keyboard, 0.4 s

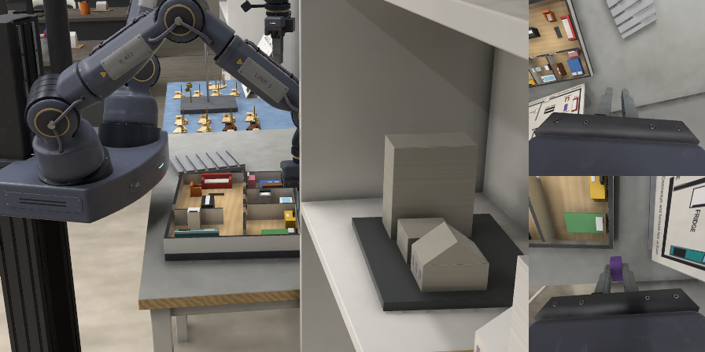R 83 602 1454, 1 100 -7, 99 0 13, 19. L 31 374 2038, -1 100 0, 25 0 97, 16. Base. Camera 709, -1 33 94, 100 2 0

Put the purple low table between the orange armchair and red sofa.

R> a20 r5 w34 q23 x19
